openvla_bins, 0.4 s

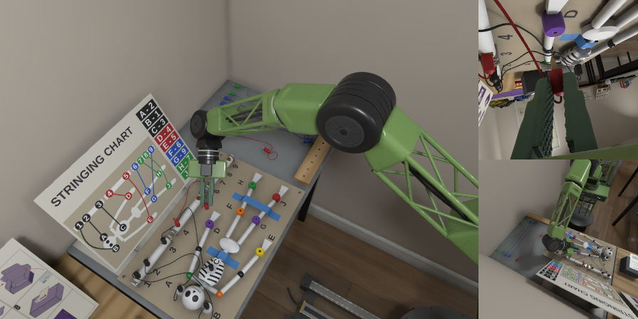R -97 141 1002, -3 100 -2, 100 3 -3, 12. Base. Camera 979, 0 -60 -80

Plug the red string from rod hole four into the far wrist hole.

127 149 130 107 124 125 0 128 128 128
